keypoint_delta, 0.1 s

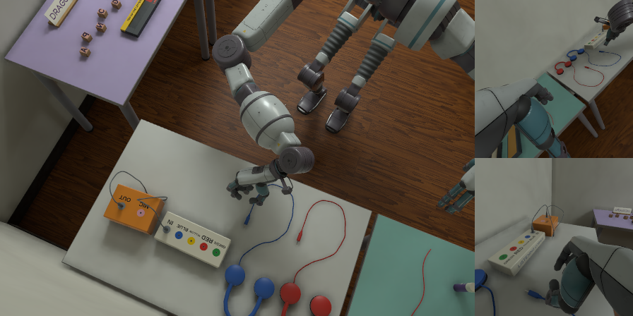R 29 1274 298, -16 88 -45, -94 0 33, 12, tips 24 36 133, 26 81 135, 8 55 93. L 651 1104 301, 0 100 0, 61 0 79, 119, tips 21 13 152, 30 -130 154, 6 -130 154. Base. Camera 2106, 0 94 33, 100 0 0

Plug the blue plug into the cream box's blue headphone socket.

R535541514481488482476488494t500500501i500500500m500500500 L500500500 B500500500
